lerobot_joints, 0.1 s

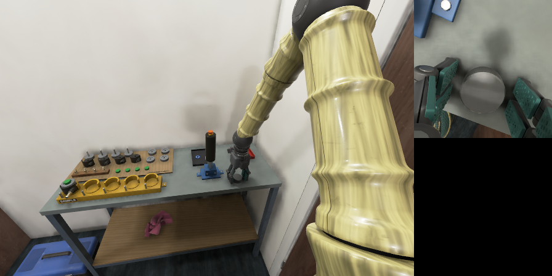R joints 144 19 -13 115 -17 -26 2, 632 -437 21, 1 0 -100, -14 -99 0, 70. Torso joints 505. Head -25 31. Camera 132 -38 618, 78 -36 -51, -42 -91 0
{"j1.pos": 143.8, "j2.pos": 19.2, "j3.pos": -12.5, "j4.pos": 114.7, "j5.pos": -16.9, "j6.pos": -26.3, "j7.pos": 1.9, "grip.pos": 62, "t1.pos": 505.1, "pan.pos": -24.6, "tilt.pos": 30.5}

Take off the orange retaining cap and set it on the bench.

{"j1.pos": 144.5, "j2.pos": 19.0, "j3.pos": -12.6, "j4.pos": 114.8, "j5.pos": -16.8, "j6.pos": -26.8, "j7.pos": 1.9, "grip.pos": 62, "t1.pos": 505.2, "pan.pos": -24.6, "tilt.pos": 30.5}
